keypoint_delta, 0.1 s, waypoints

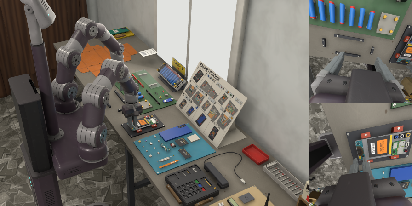R -111 1306 1658, 0 100 0, 88 0 47, 15. L -199 1220 1922, 0 100 0, 46 0 -89, 94. Base. Camera 1354, 0 58 82, 100 0 0

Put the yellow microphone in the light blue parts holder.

R498503503500501499500501499 L500500500500500500500500500 B500500500
